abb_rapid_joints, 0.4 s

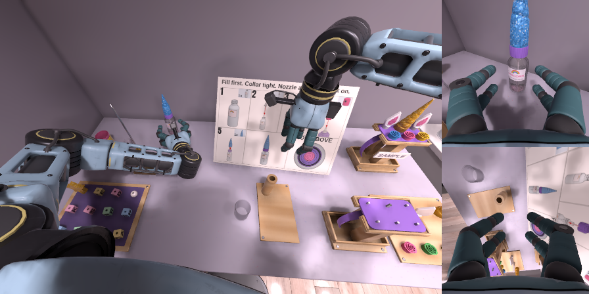R joints 115 28 -103 99 -69 86 -115, 447 -68 223, 0 0 -100, 100 6 0, 36, tips 18 -26 131, 19 26 131, -19 25 131, -19 -26 131. L joints 59 52 -100 108 -13 -101 -151, 527 346 63, 72 67 -20, 68 -73 0, 61, tips 19 39 131, 19 -39 131, -19 -39 131, -19 39 131. Torso joints 625. Base. Head 17 52. Camera 126 22 558, 59 18 -79, 29 -96 0
T_ROB_R: MoveAbsJ [114.8,27.7,-102.8,98.6,-68.7,86.3,-115.4], vmax, fine, tool0;
T_ROB_R: g_MoveTo 35.5;
T_ROB_R: Set_thumb [18.2,-25.5,131.1];
T_ROB_R: Set_index [18.6,26.2,131.3];
T_ROB_R: Set_middle [-18.6,25.4,130.6];
T_ROB_R: Set_ring [-18.6,-25.6,130.8];
T_ROB_L: MoveAbsJ [59.1,51.6,-100.1,108.1,-13.0,-101.1,-151.5], vmax, fine, tool0;
T_ROB_L: g_MoveTo 61.1;
T_ROB_L: Set_thumb [18.8,38.7,131.1];
T_ROB_L: Set_index [18.6,-38.6,131.3];
T_ROB_L: Set_middle [-18.6,-39.2,131.1];
T_ROB_L: Set_ring [-18.6,38.9,130.8];
Set_torso [625.1];
Set_base [0.0,0.0,0.0];
Set_head [16.9,51.9];

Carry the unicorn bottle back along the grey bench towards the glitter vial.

T_ROB_R: MoveAbsJ [114.7,27.7,-102.8,98.5,-68.7,86.2,-115.5], vmax, fine, tool0;
T_ROB_R: g_MoveTo 35.3;
T_ROB_R: Set_thumb [18.2,-26.2,130.7];
T_ROB_R: Set_middle [-18.6,24.7,130.6];
T_ROB_R: Set_ring [-18.6,-25.8,130.9];
T_ROB_L: MoveAbsJ [62.2,60.3,-96.2,119.6,-4.4,-100.5,-156.5], vmax, fine, tool0;
T_ROB_L: Set_thumb [18.7,38.6,131.2];
T_ROB_L: Set_index [18.6,-38.5,131.4];
T_ROB_L: Set_middle [-18.6,-39.1,131.2];
T_ROB_L: Set_ring [-18.6,38.5,131.6];
Set_base [0.0,-0.1,0.0];
